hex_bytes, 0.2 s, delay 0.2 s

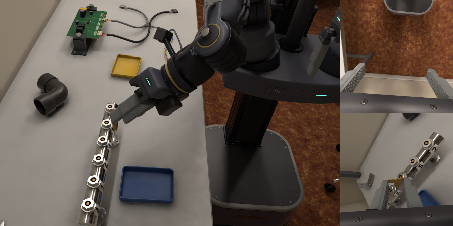R -50 442 448, -71 70 -6, 53 59 60, 27. L 369 353 518, 0 100 0, 100 0 -2, 110. Camera 591, 6 69 72, 100 -9 0

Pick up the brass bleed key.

80D7CE85D74C8C9528FE0800800800800800800000
